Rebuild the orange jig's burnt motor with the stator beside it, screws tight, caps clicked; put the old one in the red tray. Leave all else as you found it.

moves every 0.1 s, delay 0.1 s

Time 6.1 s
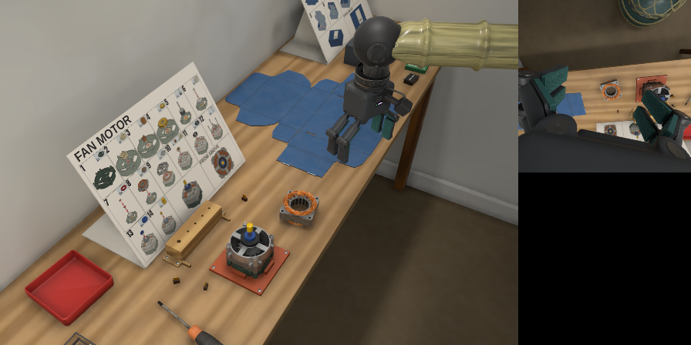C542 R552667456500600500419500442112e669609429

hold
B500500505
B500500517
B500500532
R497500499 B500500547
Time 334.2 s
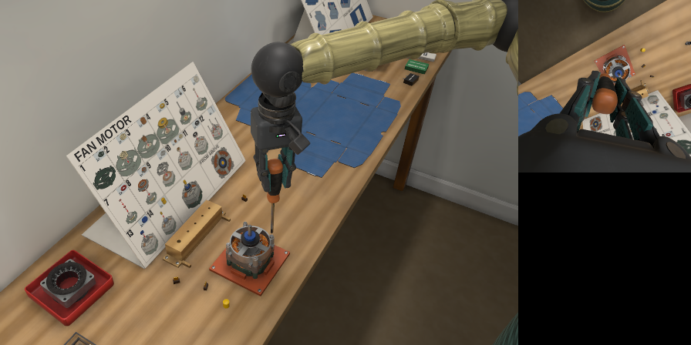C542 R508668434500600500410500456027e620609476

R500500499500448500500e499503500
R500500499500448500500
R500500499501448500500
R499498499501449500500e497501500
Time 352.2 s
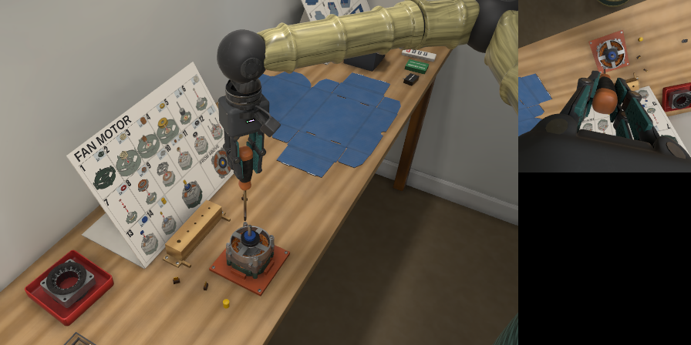C542 R493668443500600499419500441027e609610476

R499499499501448500500
R500500499500449500500e498504500
R500499499500448500500
R500500500500448500500
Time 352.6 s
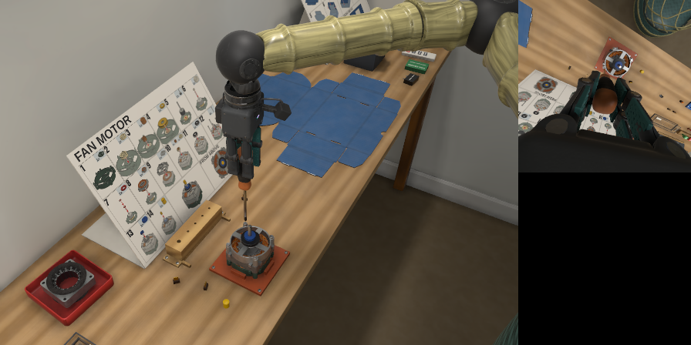C542 R493668443501600499484499401027e608611476

R499500500500448500500e498503500
R499500499500449500500
R500500499500449500500
R500498499500448500500e500500500
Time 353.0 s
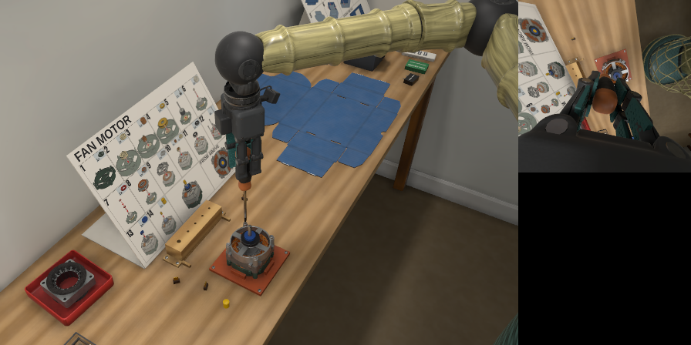C542 R493668443501600500558499418027e608611476

R500499499500448500500
R500500499500449500500e502504501
R500500499500448501500
R500500499500448501500e501502500
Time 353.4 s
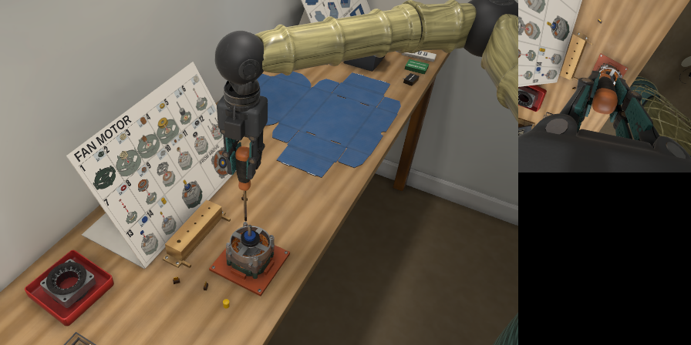C542 R493668443501600500599499483027e608612476

R500499499501448500500
R500499499501448500500e500502500
R500499499500449500500
R500500499500449500500e500503500
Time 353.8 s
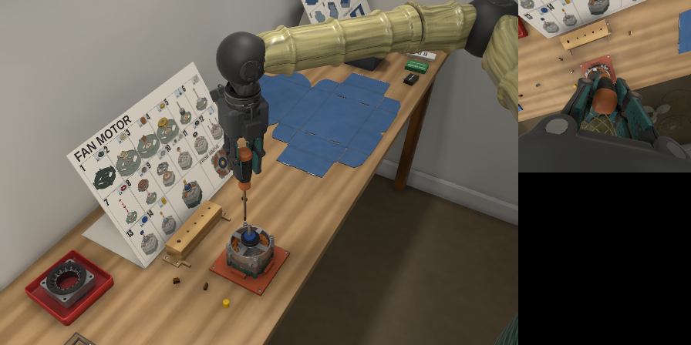C542 R493668442500600501582500558027e608612476

R500500499500448500500
R500500499500460500500
R500499499500481500500
hold
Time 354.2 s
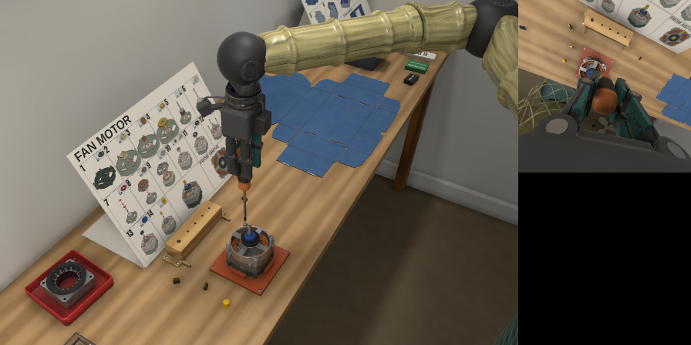C542 R493668442500600500538500592027e609612476

hold
hold
R500501500
R500504500
R500506500e499505500
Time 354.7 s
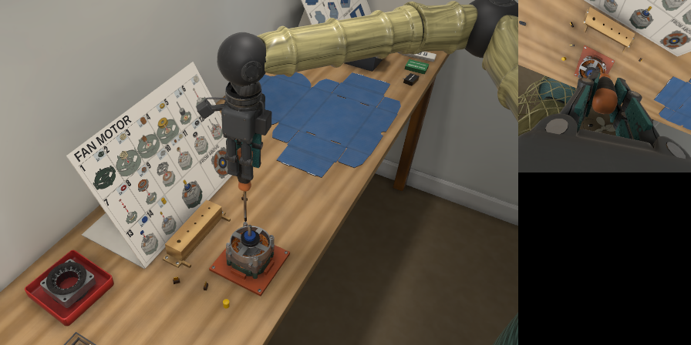C542 R493669443500600500538500592027e609612476

R500505499501503500500e498506500
R500503499501521500500e499502500
R500502500500540500500
R500502500500549500500e499500500
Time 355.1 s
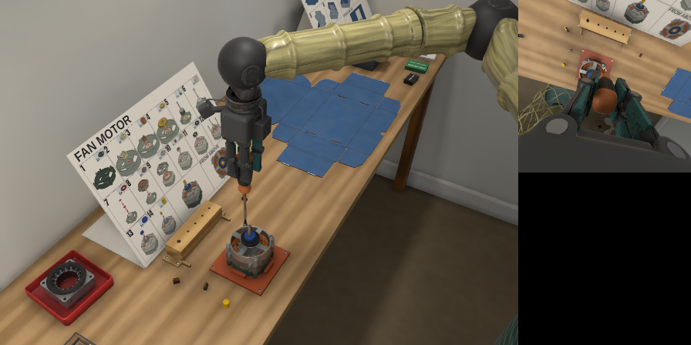C542 R493670443500600500564500577027e609613476

R499502500500550499500
R499502500500551499500e498498500
R500502500500551500500
R501502500501551500500e500500500
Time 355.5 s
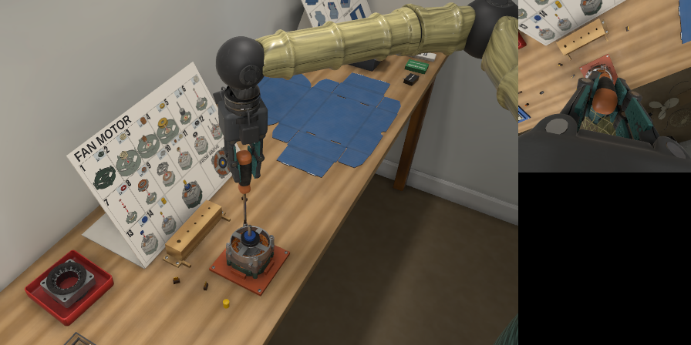C542 R493670443500600500599500512027e608613476

R500502500500551500500
R500502500500551499500e498501500
R500502500500551499500
R500502500500550500500e500501500
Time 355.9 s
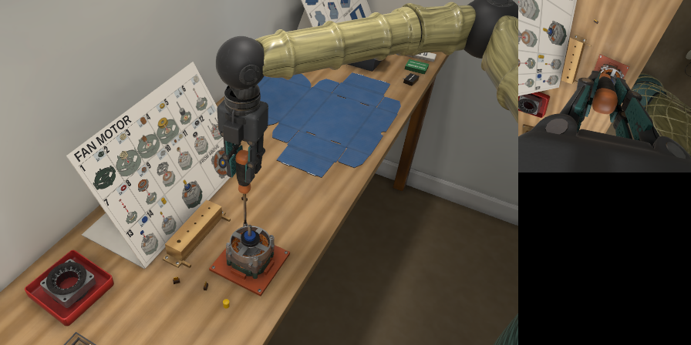C542 R493670443501600500580499440027e608612476

R500502500500550500500
R500502500500551500500e500501500
R500502500500550499500
R500502500500550500500e501500500
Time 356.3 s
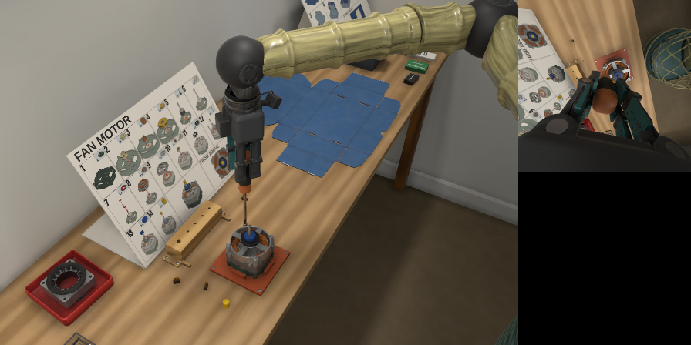C542 R493670443501600499517499401027e608612476

R501502500500551500500
R501502500500551500500e502499500
R500502500500551500500
R500502500500551499500e499501500
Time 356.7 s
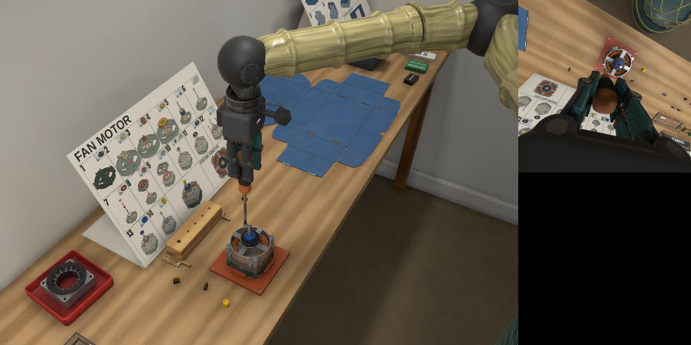C542 R493670443500600499444499417027e609611476

R500502499500551499500
R500502499500550500500e500502500
R500502500500550500500
R500502500500550500500
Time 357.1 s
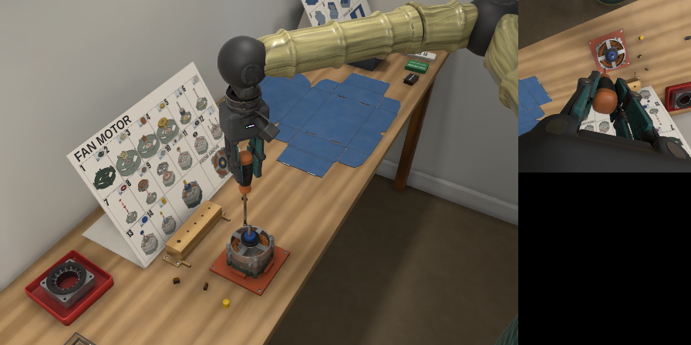C542 R493670443500600499403500477027e609611476

R500502500500551500500e501499500
R500502499500550500500
R500498499500536500500
R500492499e500499500
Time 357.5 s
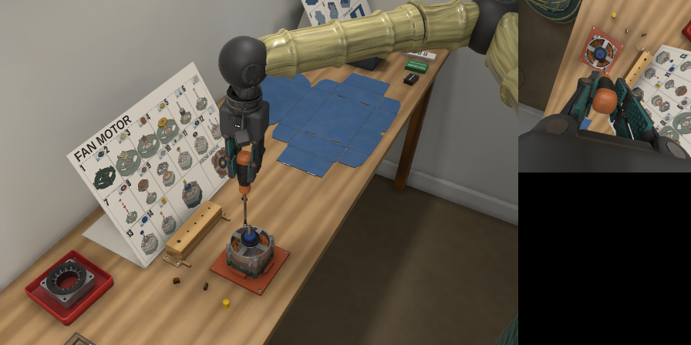C542 R493670443499600499410500543027e609610476

R500490500500491499500e499499500
R500495500500472499500e498500500
R500499499500459500500e499501500
R499500499500452500500
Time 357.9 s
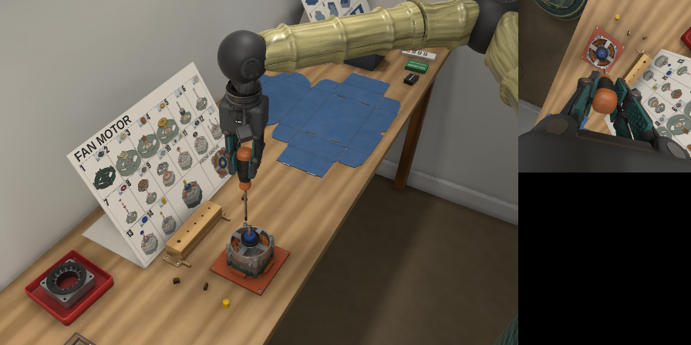C542 R493668443500600499400500510027e609610476

R500499500500449500500e499501500
R500499500500449500500
R500499499500449500500e499502500
R499499499500449500500
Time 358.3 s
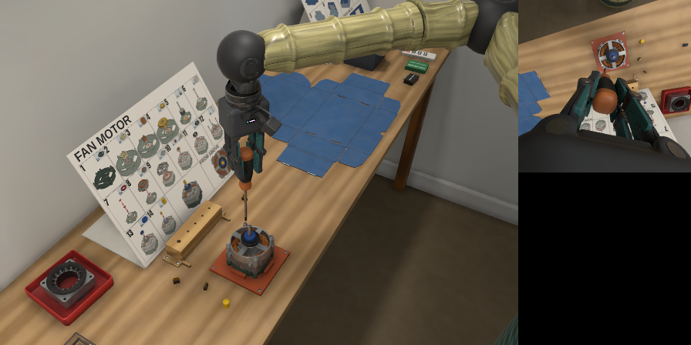C542 R493668443501600499422500438027e609611476

R499500499500448500500e498502500
R499499499500448500500
R500500499500448500500e501503501
R500499500500448500500
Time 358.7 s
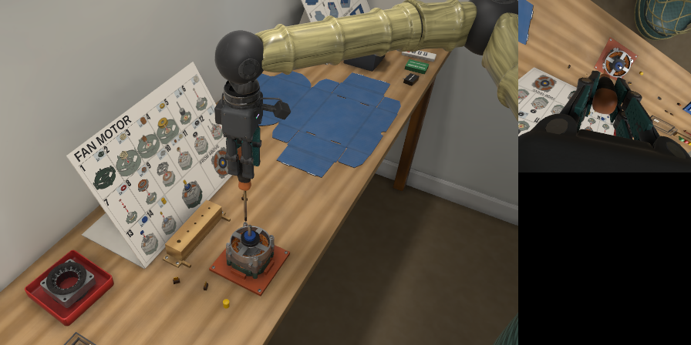C542 R493668443501600499488499401027e608611476

R500500500500448500500e499502500
R500500499500448500500
R500500499500449500500e499504500
R500498499500449501500
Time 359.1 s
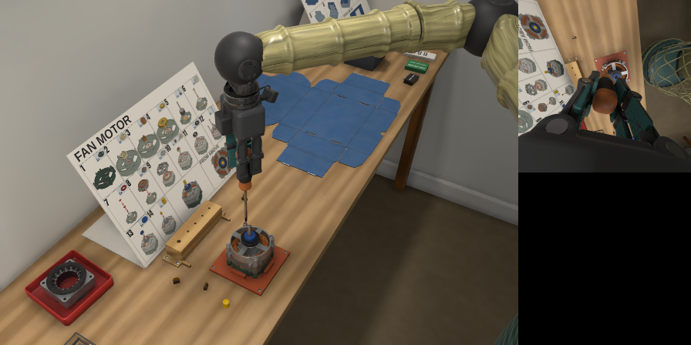C542 R493668443502600500562499421027e608612476

R500499499500448501500
R500500499501448500500e499502500
R500500499501449500500
R500500499500449500500e500503500
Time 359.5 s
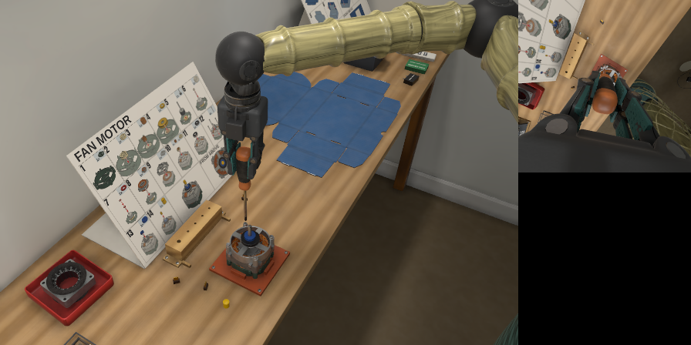C542 R493668443501600501599499488027e608613476

R500499499500449500500
R500500499500448500500e501500500
R500499499500448500500e501502500
R500499499500449499500
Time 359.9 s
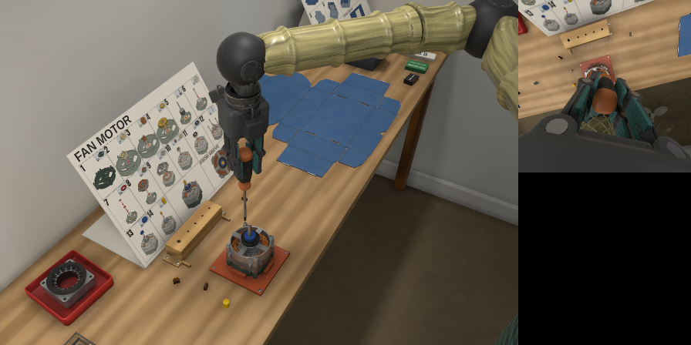C542 R493668443500600501579499561027e608613476

R500499499500449500500e500502500
R500499499500464500500
R501500499500484500500
hold
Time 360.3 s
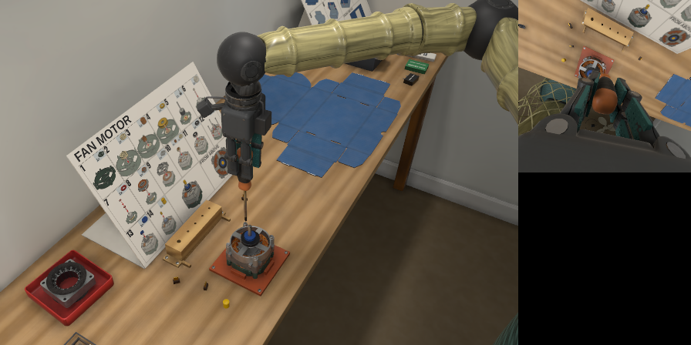C542 R493668443500600501538499592027e609614476

hold
R499501499
R499504499
R499506499
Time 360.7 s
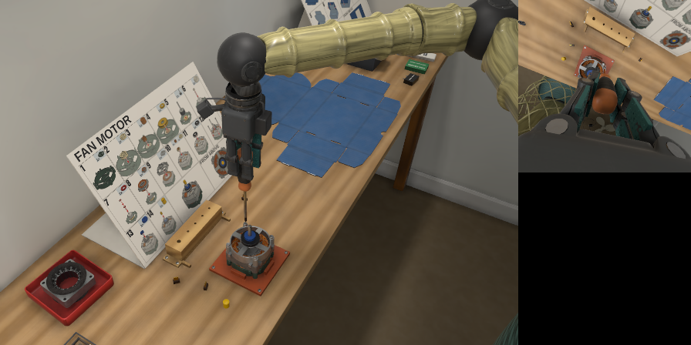C542 R493669442500600501538500592027e608614476

R500506500500503500500
R500503500500521500500
R500502500500540500500e500500500
R499502499500549500500e499501500
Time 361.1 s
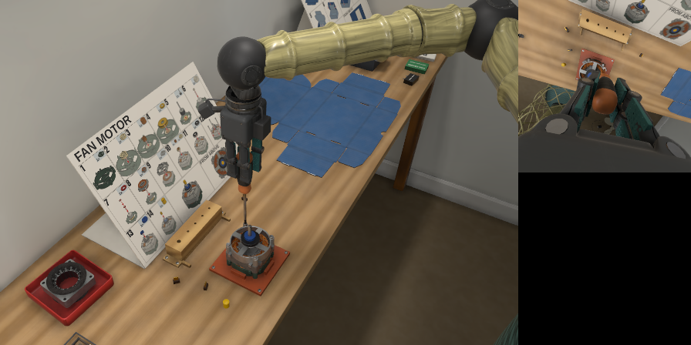C542 R493670443500600500564500577027e608614476

R499502500500551500500e499501500
R500502500500551500500
R500502500500550500500e499502500
R500502500501551500500
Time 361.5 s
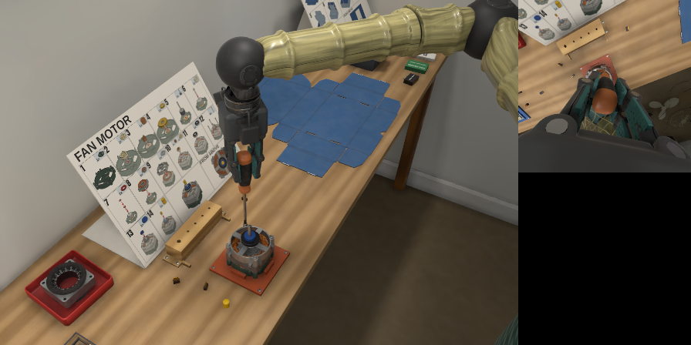C542 R493670443501600500599499511027e608614476

R500502500500550500500
R500502500500550500500e500502500
R500502500500551500500
R500502500500550500500
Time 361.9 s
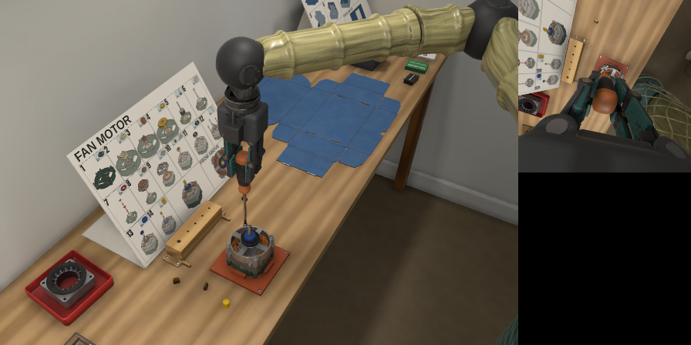C542 R493670443501600500580499440027e608613476

R500502500500551500500e501499500
R500502500500550500500
R500502500500551500500e500502500
R500502500500551500500
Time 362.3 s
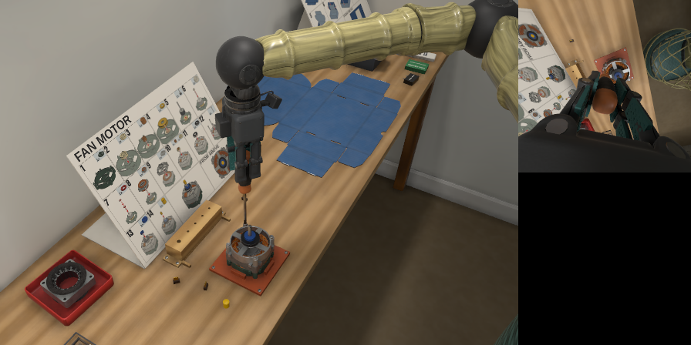C542 R493670443501600499517499401027e608613476

R500502500500551500500e501499500
R500502500500550500500
R500502499500551500500e501500500
R500502499500551500500
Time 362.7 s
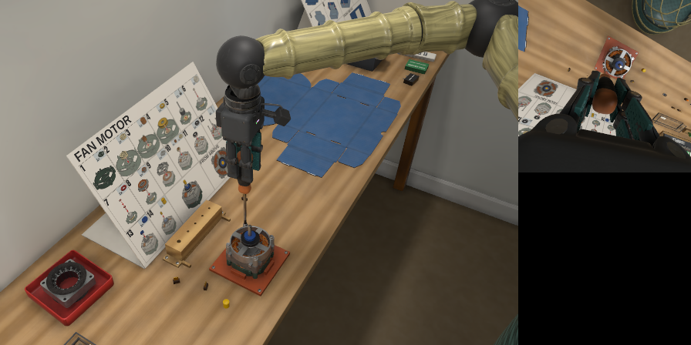C542 R493670443500600499445500417027e608612476

R500502500500551500500e500503500
R500502500500550500500
R500502500500551500500
R500502499500551500500e501500500
